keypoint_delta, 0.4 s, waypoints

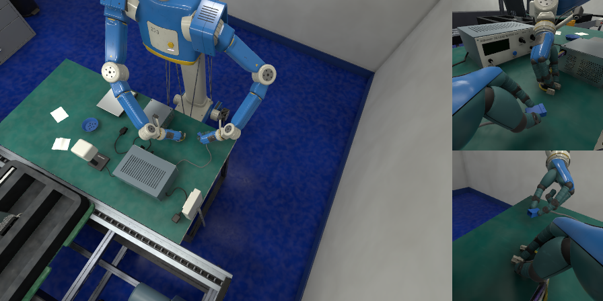R -213 1281 641, 16 87 47, 95 0 -31, 2, tips 16 33 124, 16 58 125, 6 44 72. L -85 1248 617, -41 76 51, 77 -2 64, 5, tips 15 -32 124, 16 -60 125, 6 -45 62. Base. Camera 1297, 4 92 39, 100 -5 0

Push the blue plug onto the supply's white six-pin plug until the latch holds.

R500500500505500498496500501t500508498i501493498m500500495 L500500500497500496504500503t503481494i502517493m500501501 B500500500
